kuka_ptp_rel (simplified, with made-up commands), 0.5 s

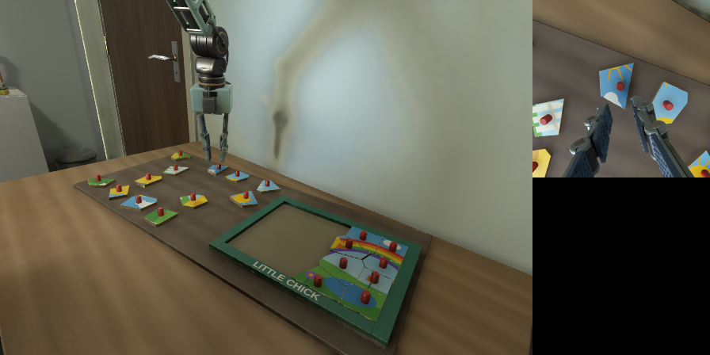R joints -17 58 3 76 -1 41 -24, 617 211 795, 7 7 -100, 68 -73 0, 28. Torso joints 358. Base. Camera 168 -403 1061, 67 62 -41, 69 -72 4

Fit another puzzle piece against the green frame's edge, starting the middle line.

PTP_REL {A1 -12.00, A2 8.17, A3 -0.96, A4 -16.83, A5 -0.30, A6 7.07, A7 10.86}
